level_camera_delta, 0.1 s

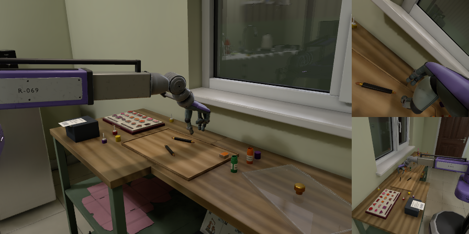R 69 357 998, 2 100 1, 78 -2 62, 36, tips 15 22 122, 24 73 123, 6 73 123, -9 32 78, -18 32 70. Base. Camera 429, -1 29 96, 100 3 0

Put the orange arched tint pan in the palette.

R535504452500500499501t500499500i500501500m500500500r500500500l500500501
